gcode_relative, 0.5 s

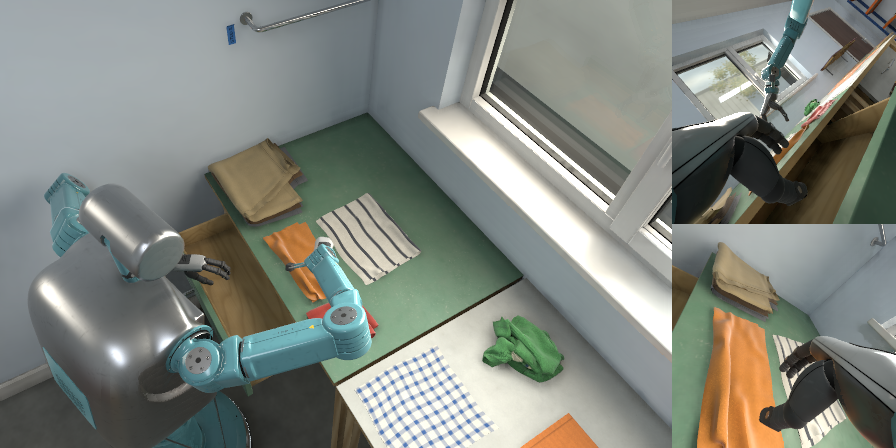R 569 -125 892, 8 5 -100, 82 56 9, 59, tips 15 10 124, 21 83 125, 4 84 125. L 344 92 830, 41 -49 -76, -48 60 -64, 57, tips 15 -12 125, 22 -84 126, 4 -84 125. Base. Camera -113 -735 2218, 48 40 -78, 67 -74 3

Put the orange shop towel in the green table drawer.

T1 G91 G1 X17.5 Y10.7 Z-6.7 A-0.7 B1.0 C10.6 S58.7
T2 G91 G1 X51.9 Y-41.2 Z16.3 A8.1 B6.8 C-14.3 S58.1
